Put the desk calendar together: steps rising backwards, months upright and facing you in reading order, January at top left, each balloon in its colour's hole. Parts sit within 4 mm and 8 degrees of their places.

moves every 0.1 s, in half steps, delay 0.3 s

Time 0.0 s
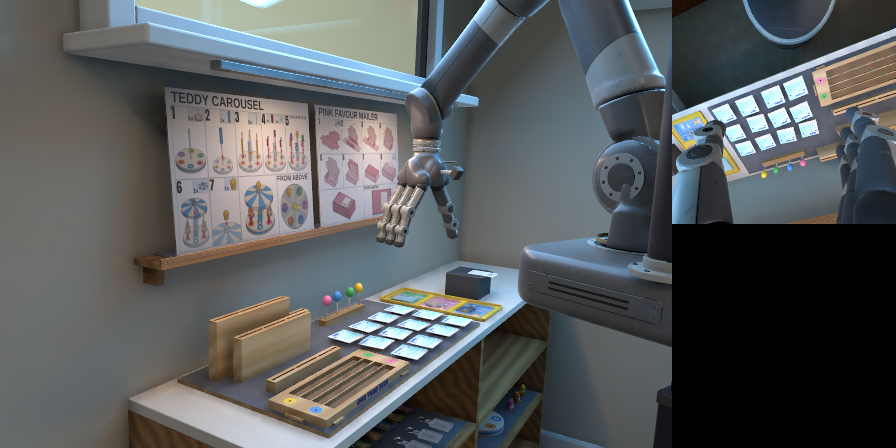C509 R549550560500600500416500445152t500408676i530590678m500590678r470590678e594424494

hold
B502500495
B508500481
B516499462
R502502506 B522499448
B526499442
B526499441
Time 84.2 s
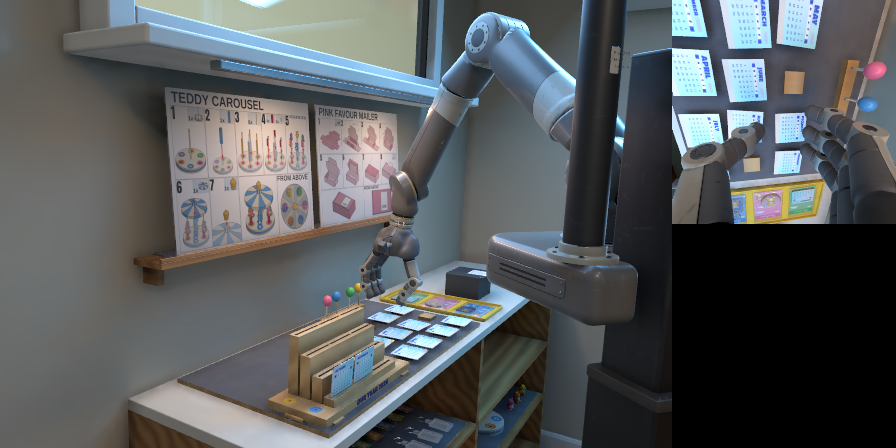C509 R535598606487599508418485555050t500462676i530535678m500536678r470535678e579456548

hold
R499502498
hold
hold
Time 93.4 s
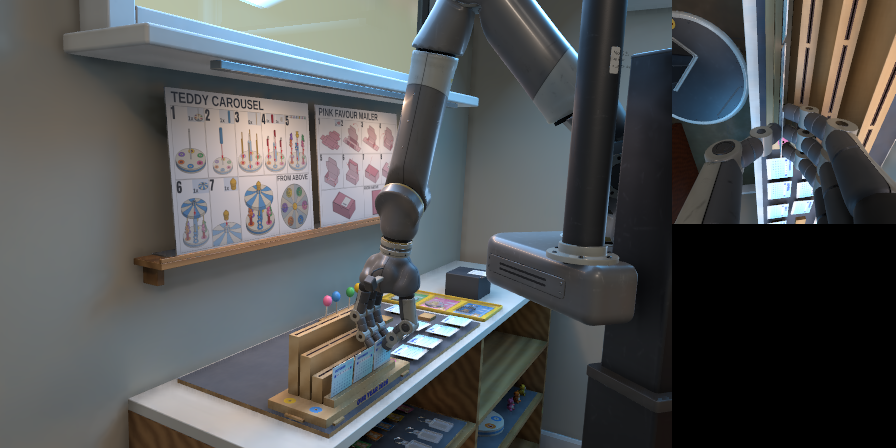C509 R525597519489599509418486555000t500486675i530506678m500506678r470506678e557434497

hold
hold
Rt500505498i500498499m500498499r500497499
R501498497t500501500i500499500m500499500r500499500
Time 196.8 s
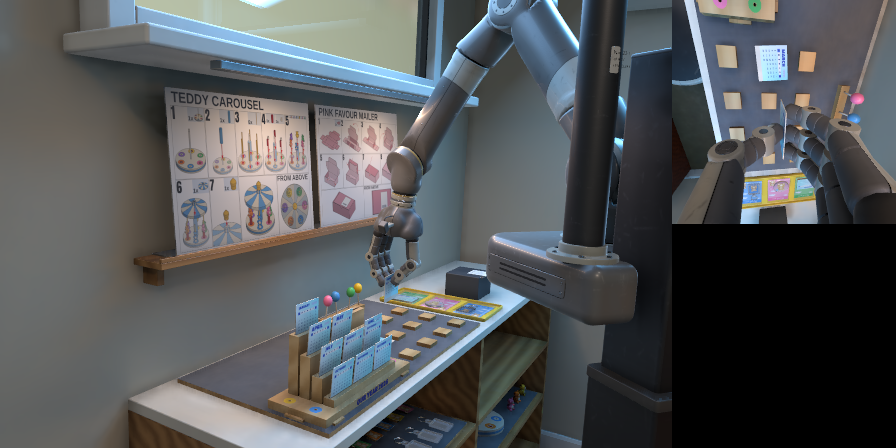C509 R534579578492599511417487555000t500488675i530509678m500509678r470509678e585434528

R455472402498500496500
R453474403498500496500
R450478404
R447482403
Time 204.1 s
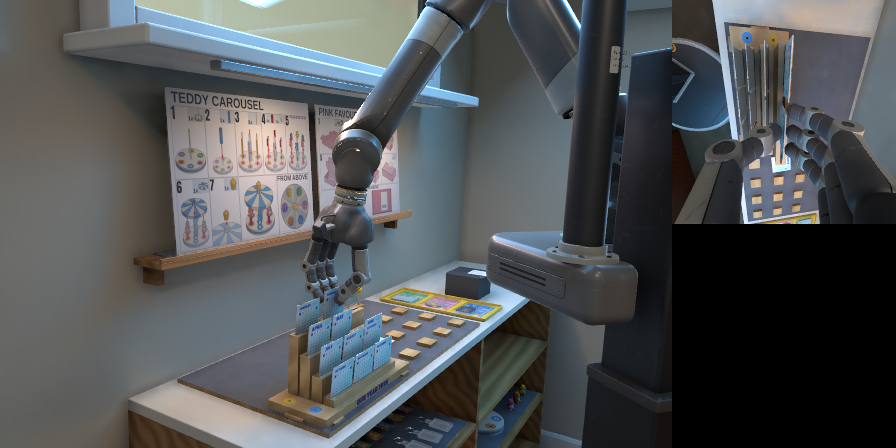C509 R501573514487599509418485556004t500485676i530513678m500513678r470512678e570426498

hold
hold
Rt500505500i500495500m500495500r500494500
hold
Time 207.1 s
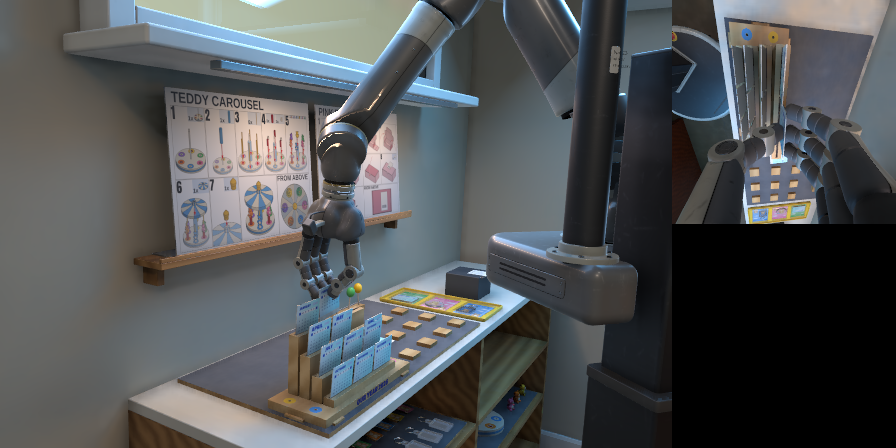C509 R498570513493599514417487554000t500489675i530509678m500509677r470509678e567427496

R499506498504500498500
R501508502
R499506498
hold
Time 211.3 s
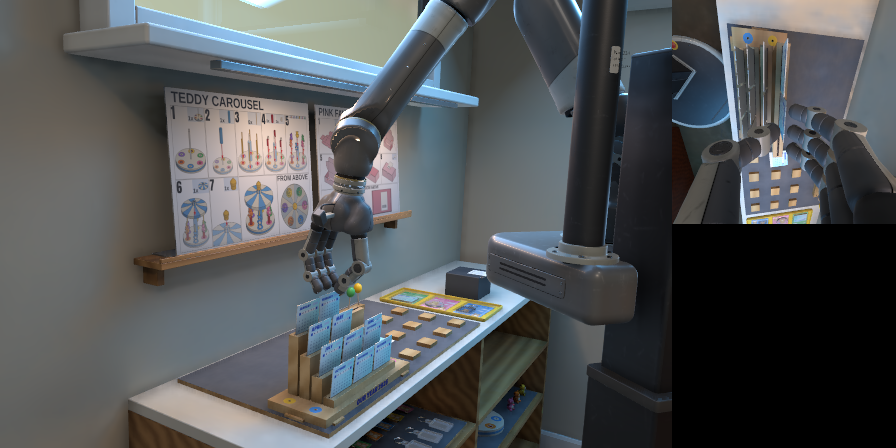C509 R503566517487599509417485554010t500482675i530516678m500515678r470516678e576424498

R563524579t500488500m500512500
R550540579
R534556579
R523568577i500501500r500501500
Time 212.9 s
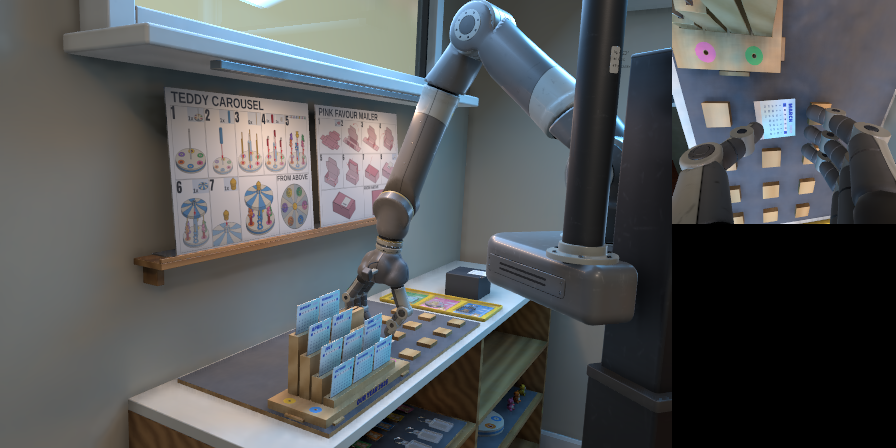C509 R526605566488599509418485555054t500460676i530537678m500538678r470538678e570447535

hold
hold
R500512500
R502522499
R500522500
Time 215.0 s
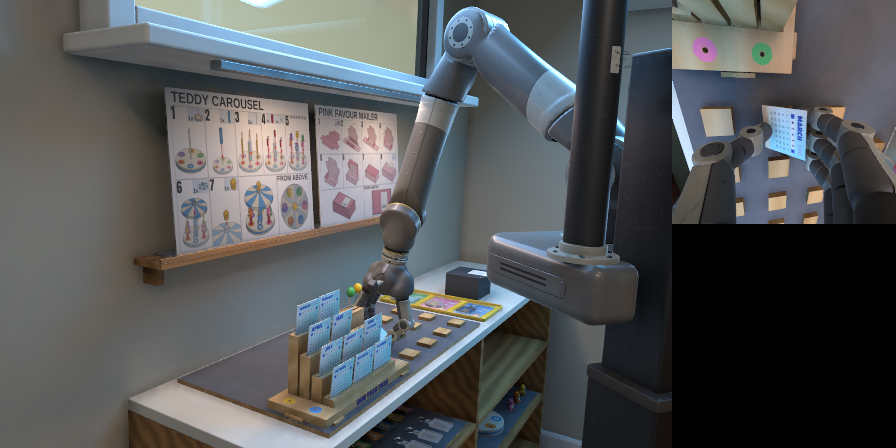C509 R528610564485598510419483555025t500473677i530521678m500521678r470521678e567450536

R504500498
R505500496t500505499i500499500m500499500r500498500
R505496496
R507492497499500498500i500499500
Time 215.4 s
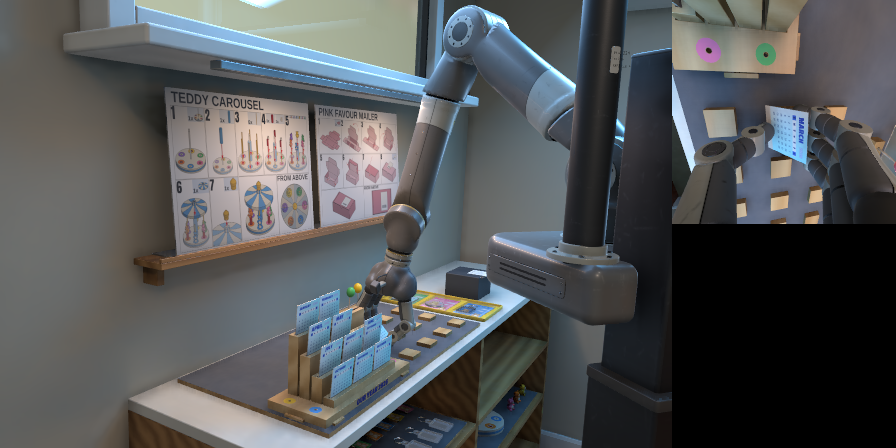C509 R529611564484598511419480555020t500476675i530519677m500520677r470519677e566450536

R510484493498500496500t500503499i500498500m500498500r500499500
R511480491497500497500r500499500
R513478490497500497500t500501502i500499501m500499501r500498501
R518480490498500496500t500501502i500497501m500497501r500496501
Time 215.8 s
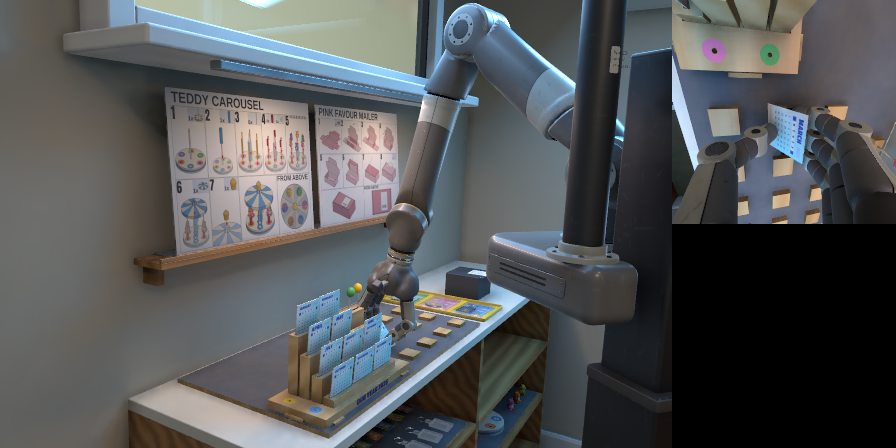C509 R530609563484598511419481555016t500480675i530518677m500519677r470517678e568448534

R516482491498500496500t500502501i500496500m500496500r500496500
R511486491t500505500i500495500m500495500r500494500
R507490495t500505500i500495500m500495500r500494500
R504492498t500505500i500495500m500495500r500495500
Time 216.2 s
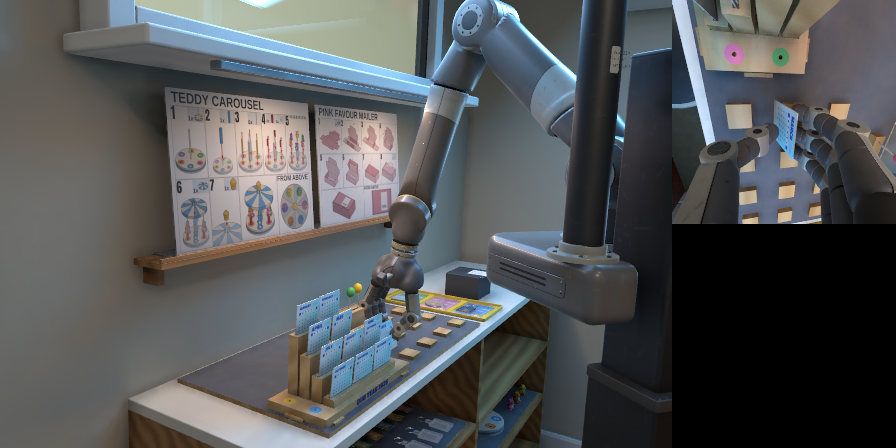C509 R534605560487599509418484555012t500481676i530516678m500516678r470515678e571444533

Rt500505500i500495500m500495500r500496500
Rt500505500i500496500m500495500
R500496500t500502499i500499499m500500499r500498499
R500488500t500504498i500499499m500499499r500497498
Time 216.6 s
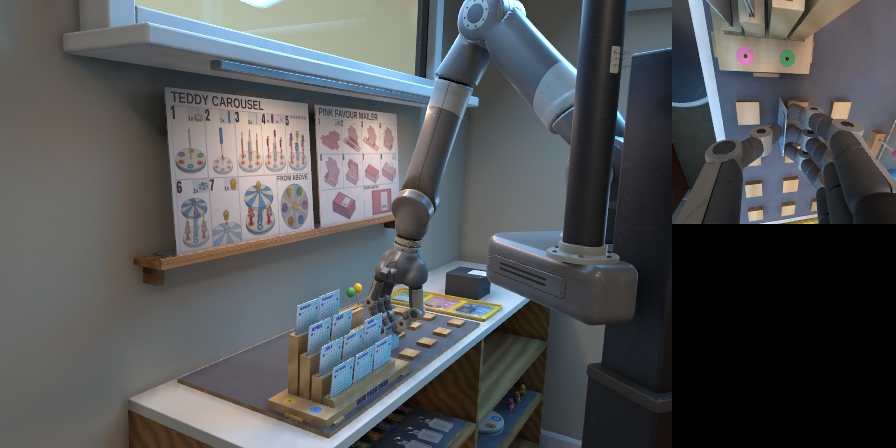C509 R535602559487599509418484555001t500486676i530510678m500510678r470509678e573442532

R502480499t500507496i500497498m500498498r500495497
R502476499r500496498
R500484500t500507497i500495498m500496499r500496499
Rm500497499
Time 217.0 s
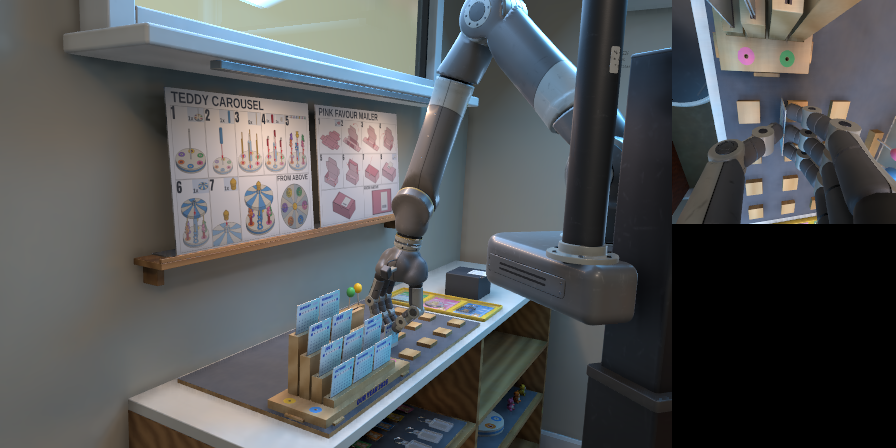C509 R535601559487599509418485556000t500488676i530510678m500509678r470508678e574441531

hold
hold
R497480497
R491458493
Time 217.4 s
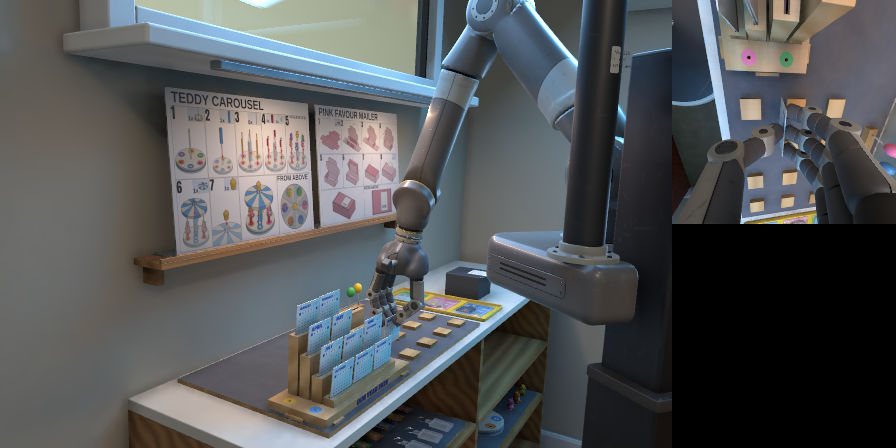C509 R535598559487599509418485556000t500488675i530509678m500509678r470508678e576439530

R477436482500500496500
R465422469500500491500
R455412463502500488500
R451412458502500490500
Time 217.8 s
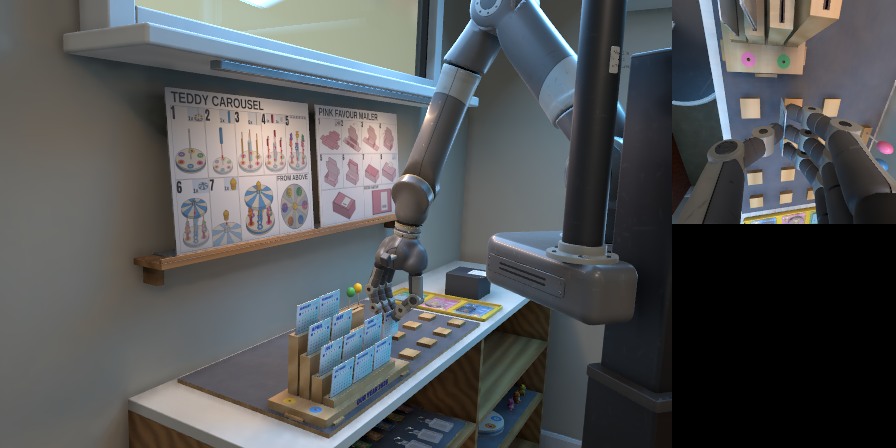C509 R534592558488599509418485556000t500488676i530509678m500509677r470507678e579434525

R447426444500500491500
R442446432499502494500
R438472422
R443494420499500498500
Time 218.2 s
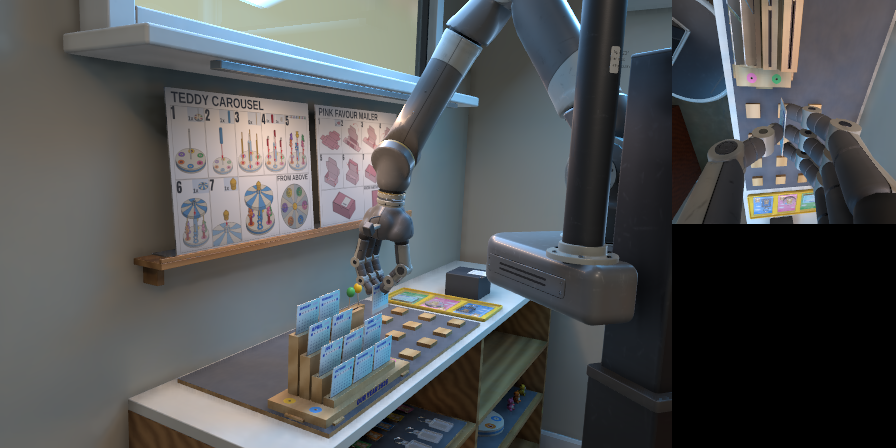C509 R524573549495599511417490555000t500488676i530509678m500509677r470507678e580426509

R458506438
R472512462502500499500
R488510481
R497504493
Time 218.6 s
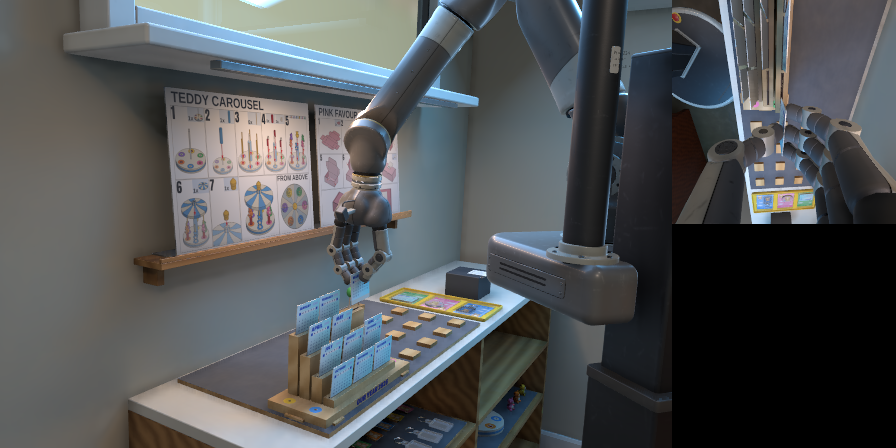C509 R511568533497599510417492556000t500488676i530509678m500509677r470507678e574426503

hold
R500500500
hold
hold
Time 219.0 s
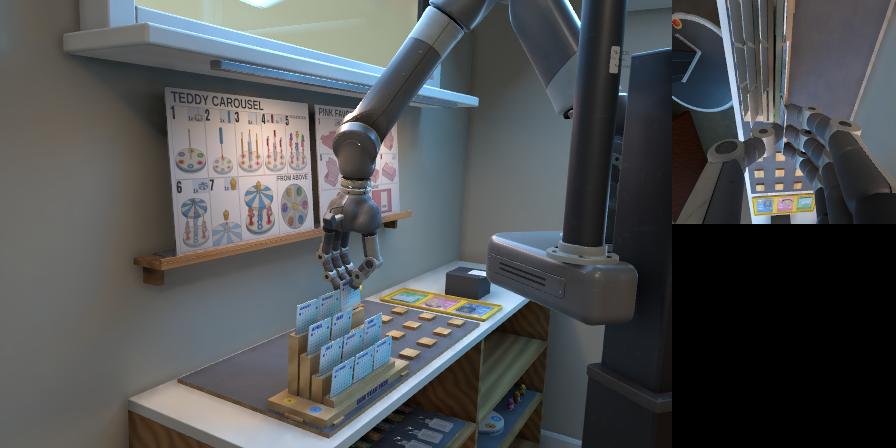C509 R509570529498599511418492556000t500488676i530509678m500509677r470507678e572426502

hold
hold
R499500498502500499500
R497500497506500498500
R497504497506500498500
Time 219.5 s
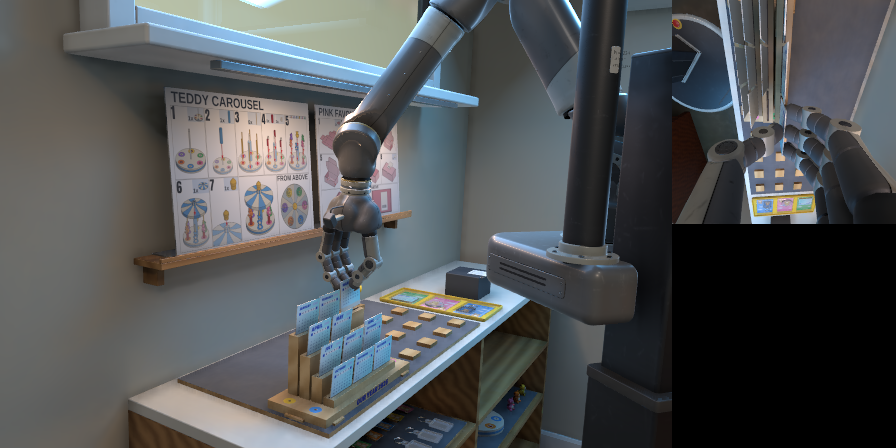C509 R509570529498599511417492556000t500488676i530509678m500509677r470507678e572426502

R497506499
R500506500
R499504498
R498502496
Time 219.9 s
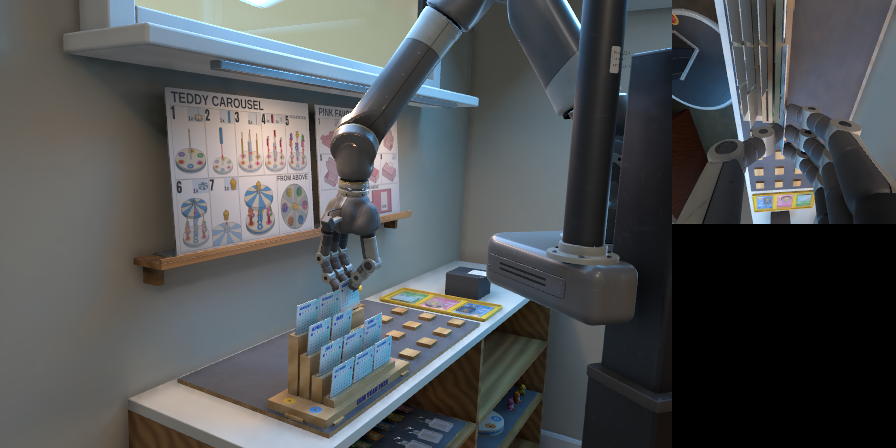C509 R508571529499599514417491556000t500488676i530509678m500509677r470507678e571427501

R498502496
R502506499496500502500
R504508505492500506500
R506510508488500507500m500498500r500495498
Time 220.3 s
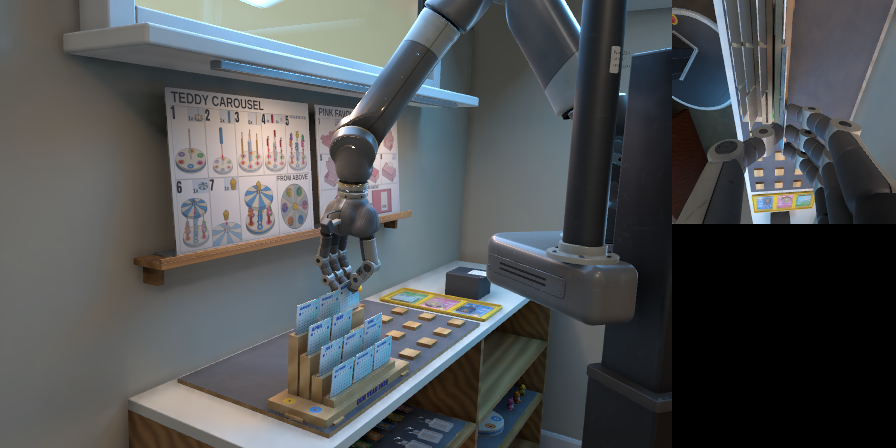C509 R508571528499599514417491556000t500488675i530509678m500509677r470507678e570427501

R506508508488500507500
R505506507492500506500
R502502504495500504500
hold
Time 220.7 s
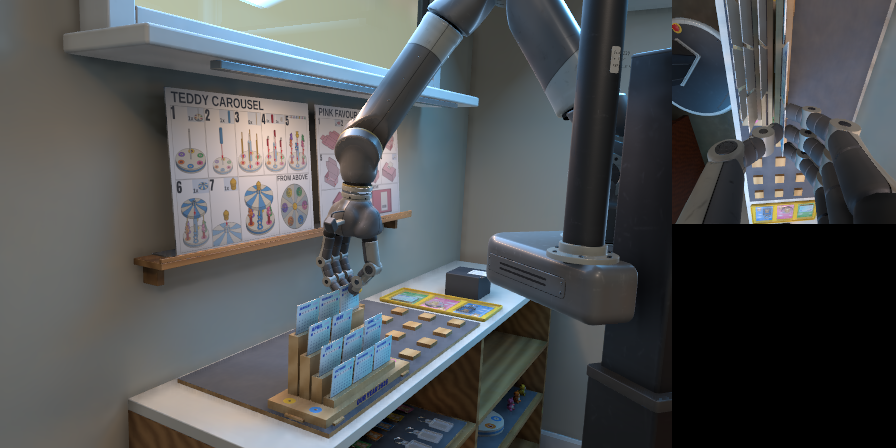C509 R509573529494600507418491556000t500488675i530509678m500509678r470508678e572428506

R500500500
hold
Rt500504498i500498499m500499499r500497498
Rt500501500i500499500m500499500r500499500
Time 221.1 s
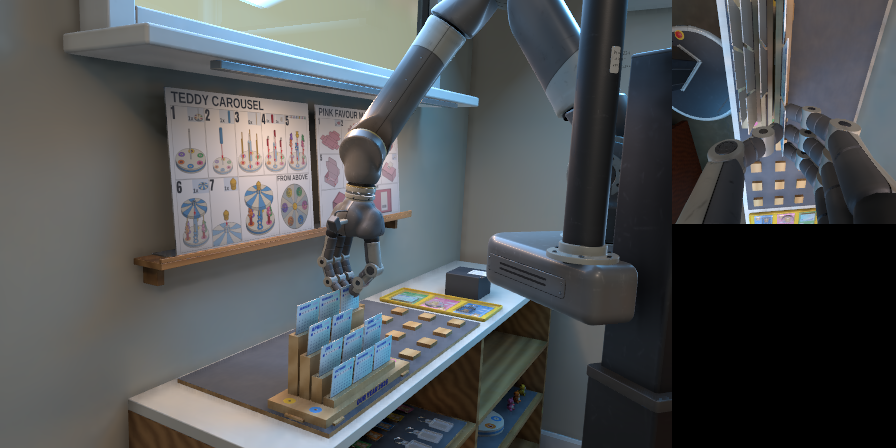C509 R509573530493600505418491556000t500487676i530509678m500509678r470509679e573428507

Rt500499500i500501500m500501500r500501500
R502498499t500497500i500503500m500503500r500503500
Rt500496500i500504500m500504500r500504500
Rt500496500i500504500m500504500r500504500
Rt500498500i500503500m500504500r500505500
Ri500502500
Rr500502500
Ri500501500
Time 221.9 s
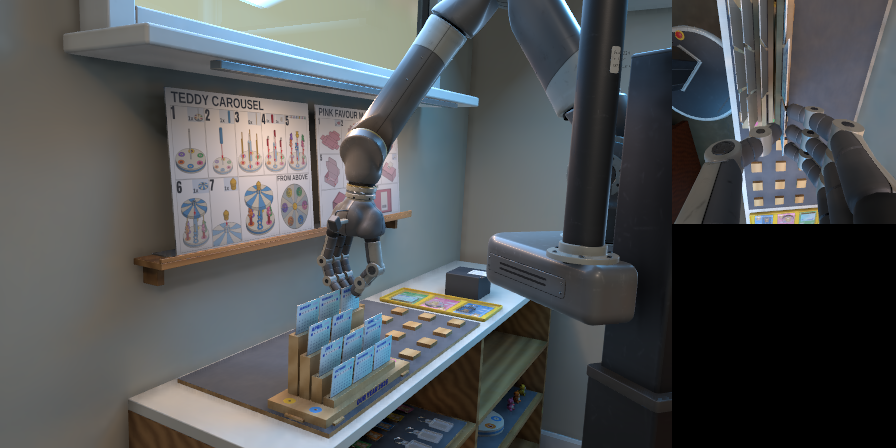C509 R509573530493600505418491556006t500484676i530513678m500513678r470513679e574428507

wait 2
R499500498502500504500
R497502497505498507500t500504500i500496500m500496500r500495499
Rt500505500i500495500m500495500r500494499
Rt500505500m500495500r500494500
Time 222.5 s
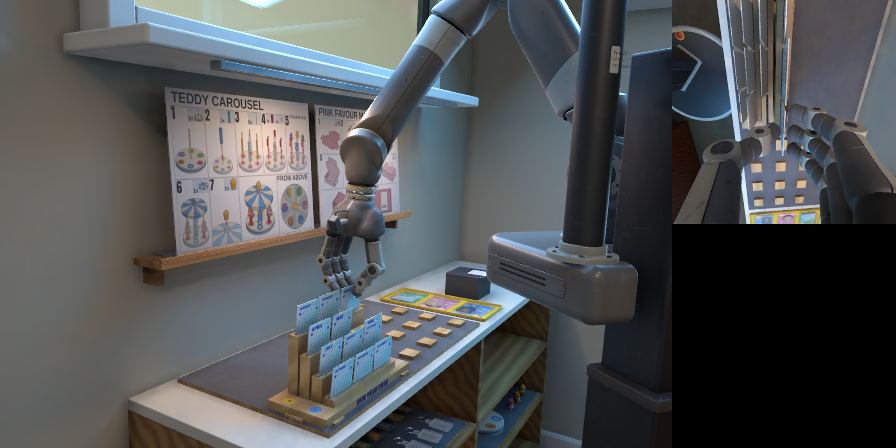C509 R509573530492600505418491556009t500483676i530515678m500515678r470515679e574427507

Rt500505500i500495500m500495500r500495500
Rt500501500i500499500m500499500r500501500
R500498500t500503498i500499499m500499499r500499499
R501494502t500506496i500498498m500498498r500498498
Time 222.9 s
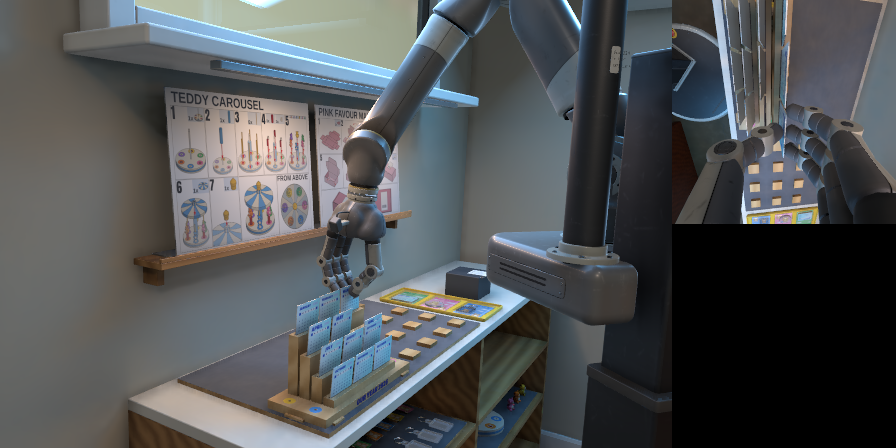C509 R509573529490599507418488555000t500487676i530511678m500510678r470510678e574427506

R501488502t500507496m500497498r500496498
R500484500i500497499
R500484500t500506498m500497499
R500486500
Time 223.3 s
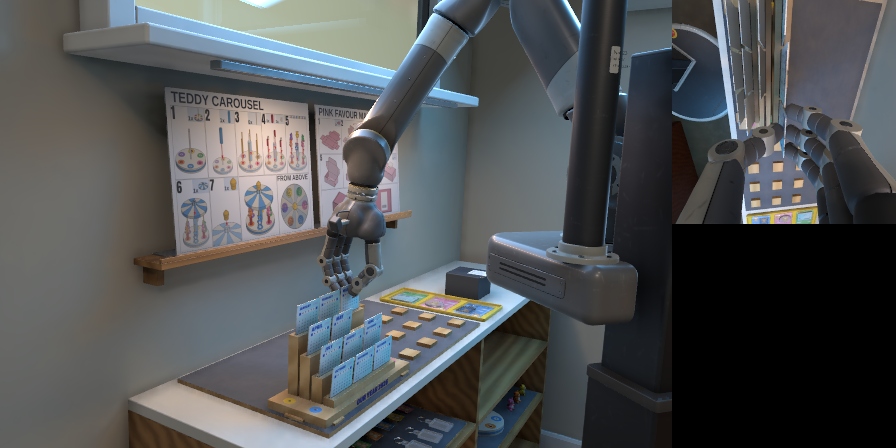C509 R509573529490599507418488555000t500489675i530510677m500510678r470510678e575426505

R500492500i500496499
R500496500
hold
hold
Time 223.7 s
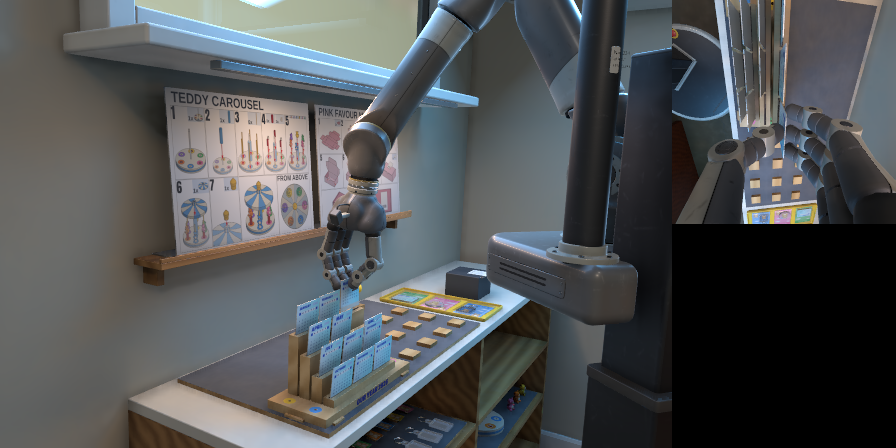C509 R509569529490599507418487556000t500489675i530510678m500510677r470509677e576425504

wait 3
R516500506
R534500513
R554504524501500502500
R568512536
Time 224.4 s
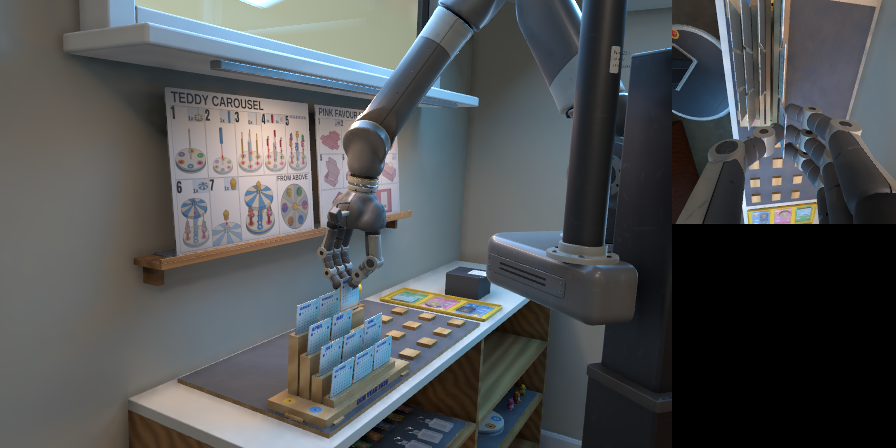C509 R509569530490599507418488555000t500489675i530509678m500510677r470509677e577425504

R571526548501502502500
R563542555
R546560556501500502500
R529572557
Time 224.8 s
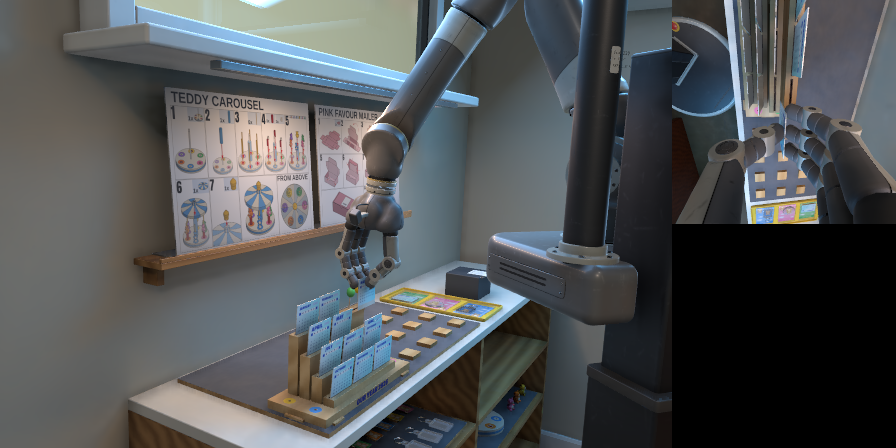C509 R521571536489599508418486555000t500489675i530509678m500510677r470509677e583424506

R518576557
R512576554503500501500
R508570543
R504560529
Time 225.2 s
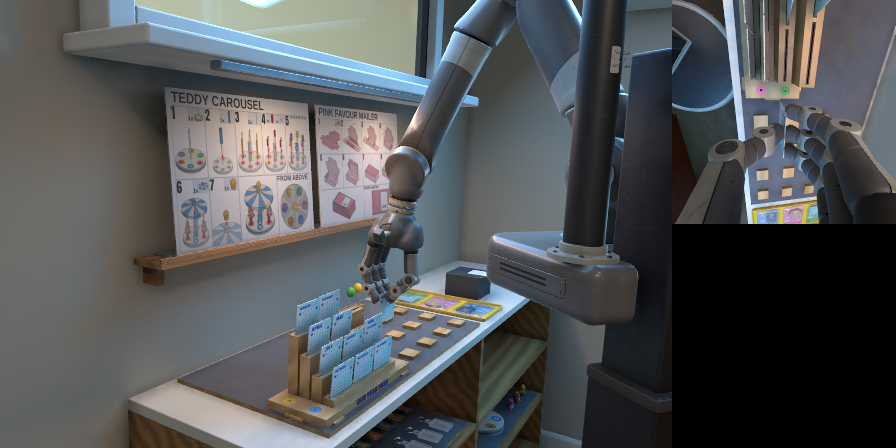C509 R530585549488599507418486556000t500489675i530509678m500510677r470509677e579432520

R502544514
R501530506
R500514500
R500504500
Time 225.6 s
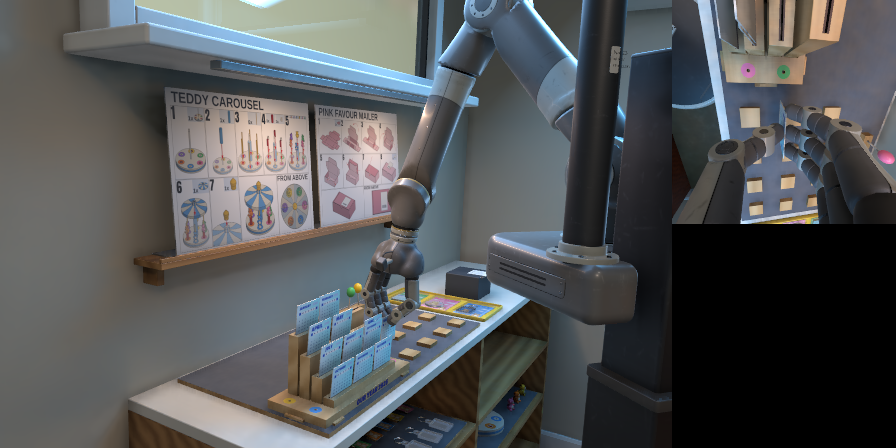C509 R532600557487599508418485555000t500489675i530509678m500510677r470509677e572441530

hold
hold
hold
hold
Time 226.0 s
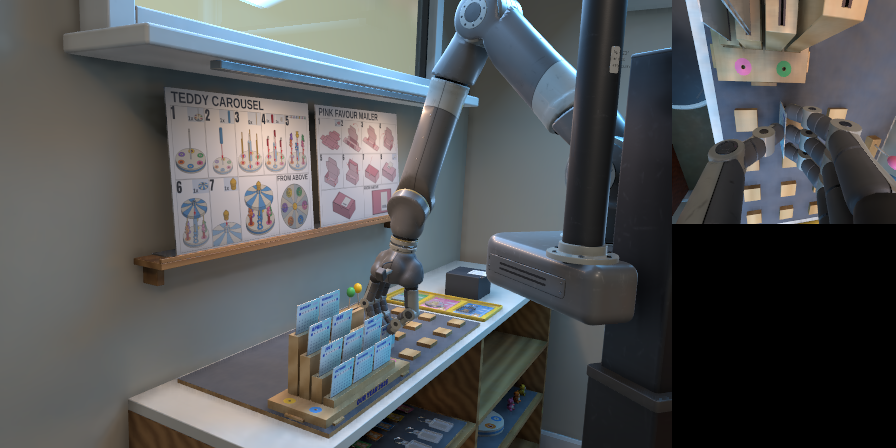C509 R532603557487599509418484555000t500489675i530509678m500510677r470509677e571442530

hold
Rt500503499i500498499m500499500r500498500
Rt500501500i500499500m500499500r500499500
R502502499t500498500i500502500m500501500r500501500
R502502499t500497500i500503500m500503500r500503500
hold
Rt500499500
R498500501t500498500i500502500m500502500r500502500
